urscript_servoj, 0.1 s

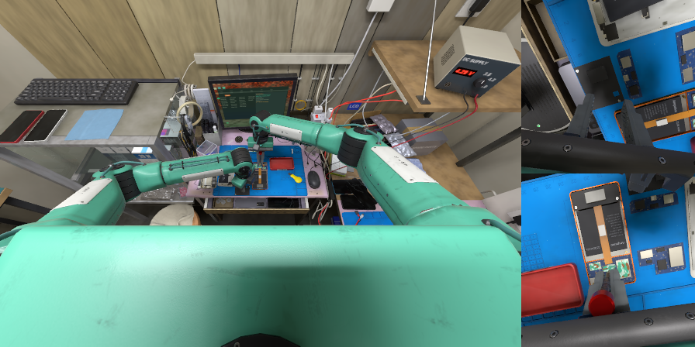R joints 63 7 -90 59 -99 82 53, 598 1 61, -25 1 -97, 2 100 1, 6. L joints 48 27 -84 100 51 -83 -46, 469 70 42, 0 1 -100, 87 -49 -1, 36. Torso joints 741. Base. Head 0 60. Camera 123 0 765, 49 0 -87, 0 -100 0
servoj([1.1071, 0.1281, -1.5631, 1.0356, -1.7340, 1.4348, 0.9309]) # right
rq_move(241) # right
servoj([0.8426, 0.4705, -1.4668, 1.7391, 0.8908, -1.4568, -0.8018]) # left
rq_move(172) # left
set_torso([0.741])
set_base([0.000, 0.000, 0.0000])
set_head([-0.0011, 1.0491])

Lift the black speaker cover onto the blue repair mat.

rq_move(255) # right
servoj([0.7746, 0.4275, -1.3771, 1.7171, 0.8367, -1.5167, -0.4021]) # left
set_base([0.000, 0.000, -0.0003])
